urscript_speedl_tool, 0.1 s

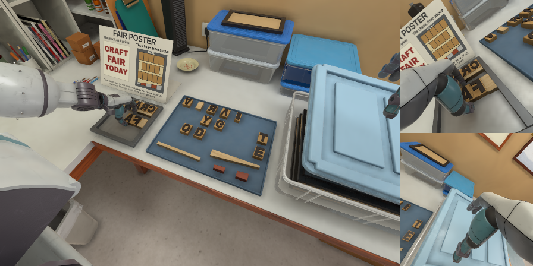R 420 265 320, 0 100 0, 50 0 87, 119, tips 21 -14 152, 30 130 154, 6 130 155. L -331 648 582, 2 100 2, -39 3 -92, 33, tips 21 -21 153, 22 -93 155, 9 -56 78. Camera 1463, 0 80 60, 100 0 0

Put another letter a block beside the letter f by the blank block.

speedl(in_tool([0.000, 0.000, 0.000, 0.00, 0.00, 0.00]), a=5) # right
rq_move(0) # right
set_thumb([0.000, 0.000, 0.000]) # right
set_index([0.000, 0.000, 0.000]) # right
set_middle([0.000, 0.000, 0.000]) # right
speedl(in_tool([0.000, 0.000, 0.000, 0.00, 0.00, 0.00]), a=5) # left
rq_move(175) # left
set_thumb([0.000, 0.000, 0.000]) # left
set_index([0.000, 0.000, 0.000]) # left
set_middle([0.000, 0.010, 0.021]) # left
